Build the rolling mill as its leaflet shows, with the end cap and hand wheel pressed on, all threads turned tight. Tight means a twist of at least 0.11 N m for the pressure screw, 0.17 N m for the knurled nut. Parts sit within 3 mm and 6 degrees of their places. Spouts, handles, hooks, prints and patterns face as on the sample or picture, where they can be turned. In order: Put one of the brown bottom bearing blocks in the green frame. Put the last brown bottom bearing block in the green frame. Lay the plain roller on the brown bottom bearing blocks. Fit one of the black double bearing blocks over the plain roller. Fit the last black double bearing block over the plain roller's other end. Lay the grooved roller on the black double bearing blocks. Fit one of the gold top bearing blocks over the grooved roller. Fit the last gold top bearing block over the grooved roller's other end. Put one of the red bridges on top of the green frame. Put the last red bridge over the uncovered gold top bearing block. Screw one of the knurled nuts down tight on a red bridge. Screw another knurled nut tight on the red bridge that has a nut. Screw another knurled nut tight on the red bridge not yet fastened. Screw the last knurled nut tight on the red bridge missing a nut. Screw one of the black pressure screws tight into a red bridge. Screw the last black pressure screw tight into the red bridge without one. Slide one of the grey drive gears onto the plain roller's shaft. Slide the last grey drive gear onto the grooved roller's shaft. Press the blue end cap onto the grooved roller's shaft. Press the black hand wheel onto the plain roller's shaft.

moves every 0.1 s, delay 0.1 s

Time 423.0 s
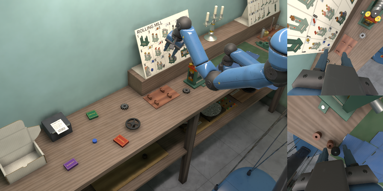C542 R626795619500600500504500600047e683747565 L533729598477592531580536452043e584722528

hold
R501499500500500500460
R501499500500500500460
R500500500500500500460
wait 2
R500499500500500500464
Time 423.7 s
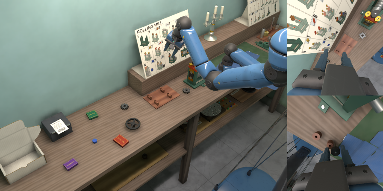C542 R626795619501600500504500600029e683747565 L533729598477592531580536452043e584722528

hold
hold
R500498500
R500495500
R500488500
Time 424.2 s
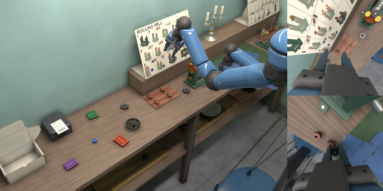C542 R626795619501600500504500600025e683747565 L533729598477592531580536452043e584722528

R500480500
R499472500501498502500
R496465502503497504500
R492461505506495505500
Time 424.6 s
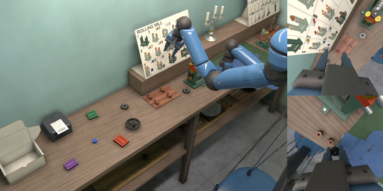C542 R626786620499600501502499600025e683747565 L533729598477592531580536452043e584722528

R488458508508491507500
R485456510510489508500
R484456511511489508500
R482458512510488507500
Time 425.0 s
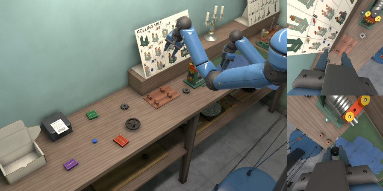C542 R621768623488599512491487599025e680745567 L533729598477592531580536452043e584722528

R479462514508487505500
R475472515505487501500
R471484517501488497500
R470496518497489493500
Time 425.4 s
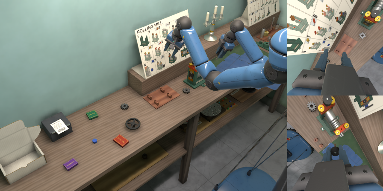C542 R611752629478595520474474593025e673741573 L534729598477592531580536452043e584722528

R472506516493490489500
R477511513492491488500
R483510509492493489500
R490507506493495491500
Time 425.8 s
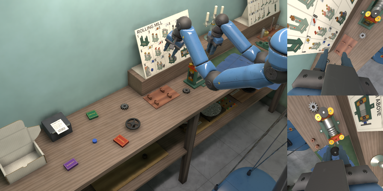C542 R599753636490599509456488589025e660728583 L533729598477592531580536452043e585722528

R495504503495497494500
R498502501497499497500
hold
hold
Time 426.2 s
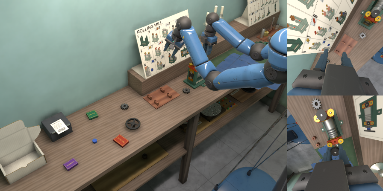C542 R596756638500600500451500587025e654719588 L533729598477592531580536452043e585722528

R500502500
R500505500
R500508499
R500510499
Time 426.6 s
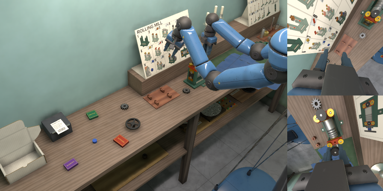C542 R596757638500600500451500587025e654719588 L533729598477592531580536452043e585722528

R500509500
R501507500
R501506500
R500506500
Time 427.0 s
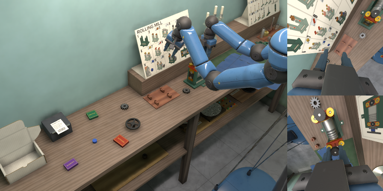C542 R596761638500600500451500587025e655721587 L533729598477592531580536452043e584722528

R500504500
R500503499
hold
hold
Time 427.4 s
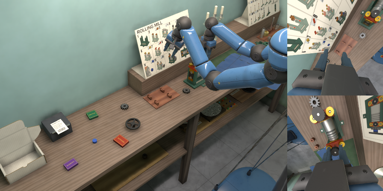C542 R596763638500600500451500587025e655721587 L533729598477592531580536452043e584722528

hold
R500501500500521500500
R500501500500542500500
R500501500500549500500
